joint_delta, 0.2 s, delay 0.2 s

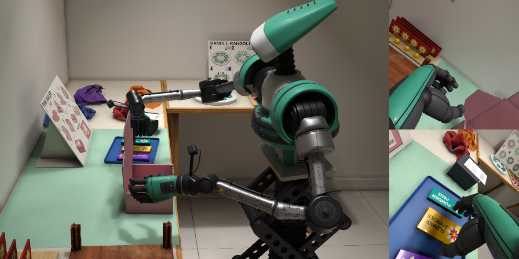R joints 51 55 -47 82 34 -109 117, 496 -475 867, 1 1 -100, -25 -97 -1, 78, tips 15 0 125, 21 93 125, 4 94 126, -12 94 122, -28 95 107. L joints -1 42 -9 123 29 -25 93, 524 164 977, 48 -84 -26, -87 -49 0, 36, tips 15 -21 124, 21 -72 126, 4 -72 125, -13 -73 122, -27 -74 110. Torso joints 268. Base. Camera 627 1631 1688, -17 -92 -35, -99 17 3

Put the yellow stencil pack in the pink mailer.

R487483474466494544519499t500500500m500501500r500501500l500499500 L500500500501500500500500t500500500i500500500m500500500l500500500 B500500500
